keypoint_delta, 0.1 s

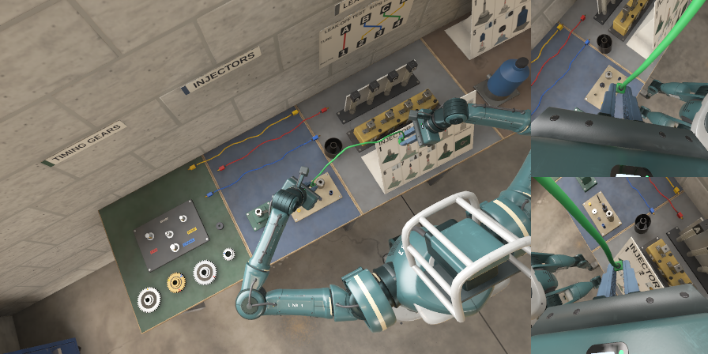R 308 1186 465, -50 86 -5, -11 -1 99, 14. L -10 1183 311, 36 83 42, 76 0 -64, 14. Base. Camera 1535, -13 95 28, 99 14 0

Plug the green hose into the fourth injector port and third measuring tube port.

R500500500498500514501500487 L500500500490500509510500492 B500494500
